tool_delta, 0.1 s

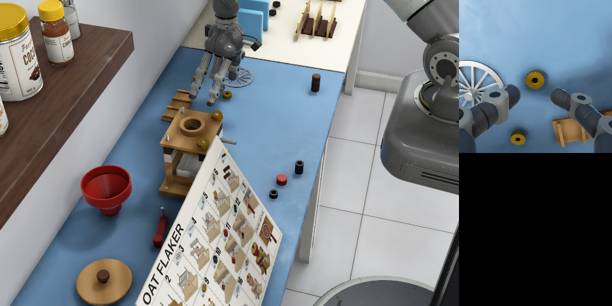R -14 1033 1443, 0 100 0, -54 0 -84, 34, tips 0 -30 176, 30 125 157, 0 27 178, -30 122 160. Base. Camera 1098, 0 67 74, 100 1 0

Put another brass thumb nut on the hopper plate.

R500500519500500500500t500500500i500500500m500501500r500504496
